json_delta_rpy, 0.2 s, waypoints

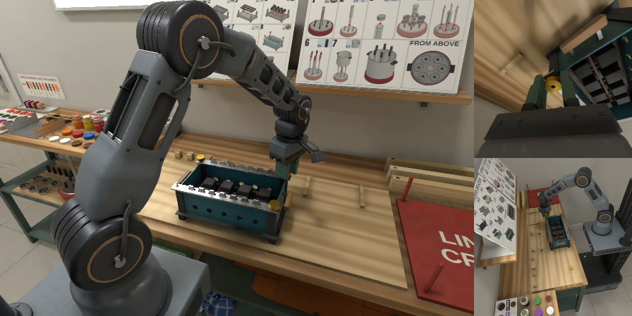R 488 -199 149, 0 0 -100, -89 45 0, 27. Base. Camera -119 -298 560, 79 32 -52, 36 -93 -3

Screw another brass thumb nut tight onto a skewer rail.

{"arm": {"position": {"x": 0.7, "y": 1.2, "z": -0.1}, "rotation": {"roll": 0.0, "pitch": 0.0, "yaw": -28.0}, "grip": 0.17}}
